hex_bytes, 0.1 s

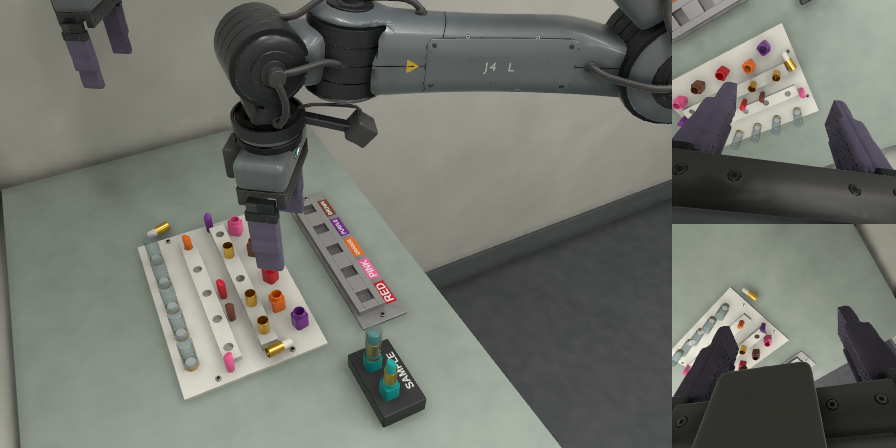R -340 404 781, 0 100 0, 11 0 99, 94. L -67 443 464, 0 100 0, -18 0 -98, 81. Base. Camera 668, -1 69 73, 100 1 0

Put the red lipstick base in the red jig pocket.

80080080080080080000078C7559057FF8068AD8F38037FD800
